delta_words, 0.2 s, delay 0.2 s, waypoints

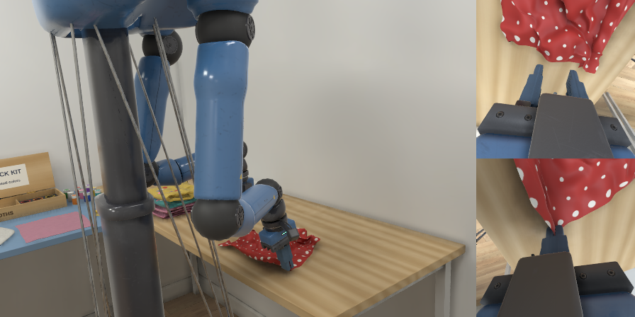R 96 540 1132, 20 97 14, 79 -24 57, 2. L -23 485 1404, 2 100 -2, -73 0 -68, 40. Base. Camera 1368, -1 20 98, 100 7 0

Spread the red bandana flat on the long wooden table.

R right 1 down 1 tipaway 0 open 1 L right 40 away 30 tipnear 1 ccw 8 tipright 1 B500500500
